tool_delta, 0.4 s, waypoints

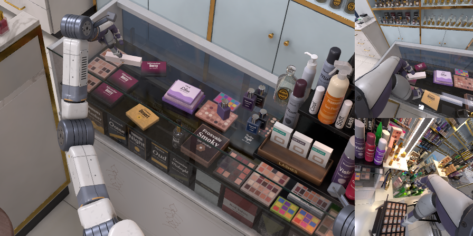R 460 1100 559, 0 100 0, 94 0 33, 96, tips 15 -12 123, 21 106 124, 4 106 125, -13 107 122, -28 104 102. L -138 1241 1343, 50 87 -4, -2 -4 -100, 28, tips 15 -17 124, 15 -76 125, 7 -44 74, -10 -40 66, -22 -39 60. Base. Camera 1350, 3 76 65, 100 -4 0

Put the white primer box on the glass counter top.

done
